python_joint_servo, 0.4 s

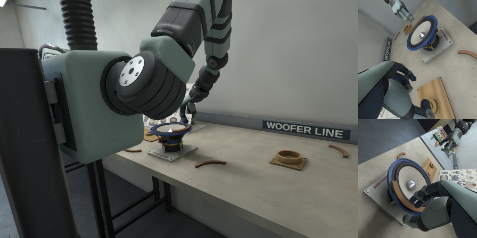R joints 144 6 21 116 -20 -18 -65, 413 -2 154, 1 1 -100, 8 100 1, 23, tips 12 22 105, 20 57 106, 5 57 106, -8 34 55. L joints 170 64 0 102 39 -48 -122, 412 380 171, 1 0 -100, -34 94 0, 27, tips 13 -12 91, 13 -66 92, 5 -37 62, -9 -34 55. Torso joints 743. Base. Camera -172 -507 351, 70 67 -23, 68 -73 -7
right.servo_j([2.507, 0.103, 0.362, 2.017, -0.350, -0.314, -1.139])
right.gripper.move(0.023)
right.move_thumb(0.012, 0.022, 0.105)
right.move_index(0.020, 0.057, 0.106)
right.move_middle(0.005, 0.057, 0.106)
right.move_ring(-0.008, 0.034, 0.055)
left.servo_j([2.965, 1.111, 0.004, 1.772, 0.689, -0.846, -2.130])
left.gripper.move(0.027)
left.move_thumb(0.013, -0.012, 0.091)
left.move_index(0.013, -0.066, 0.092)
left.move_middle(0.005, -0.037, 0.062)
left.move_ring(-0.009, -0.034, 0.055)
torso.move(0.743)
base.move(0.000, 0.000, 0.000)

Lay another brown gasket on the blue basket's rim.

right.servo_j([2.488, 0.165, 0.262, 2.192, -0.289, -0.017, -1.066])
right.move_middle(0.005, 0.057, 0.105)
right.move_ring(-0.008, 0.034, 0.054)
left.servo_j([2.962, 1.110, 0.006, 1.772, 0.687, -0.846, -2.128])
left.move_index(0.013, -0.066, 0.091)
left.move_ring(-0.009, -0.033, 0.055)
